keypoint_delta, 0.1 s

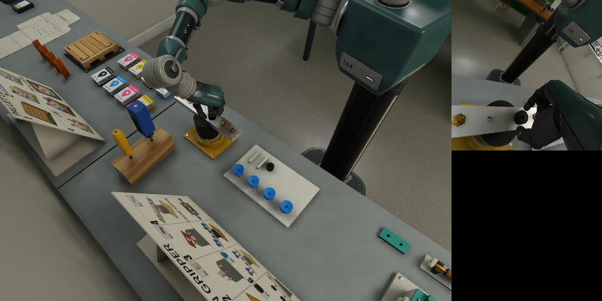R -78 615 562, 0 100 -1, 96 0 28, 17, tips 13 24 124, 15 69 125, 6 43 67, -10 42 59, -22 41 53. Base. Camera 765, -5 82 57, 100 6 0

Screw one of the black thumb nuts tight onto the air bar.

R501502500505499484493499522t501500500i500500500m500500505r500499505l501499503 B500500500
